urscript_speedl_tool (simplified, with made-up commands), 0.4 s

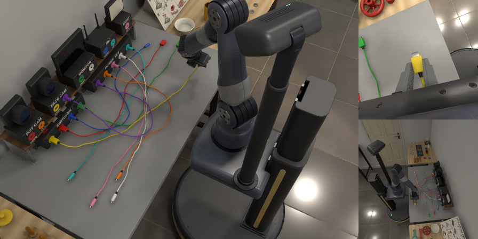R 90 1205 1111, 26 87 42, 85 0 -53, 20. Base. Camera 1320, 0 83 56, 100 0 0

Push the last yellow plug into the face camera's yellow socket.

speedl(in_tool([-0.121, 0.027, -0.190, 0.33, 0.01, -0.55]), a=5)
rq_move(255)
set_base([0.000, 0.000, 0.000])
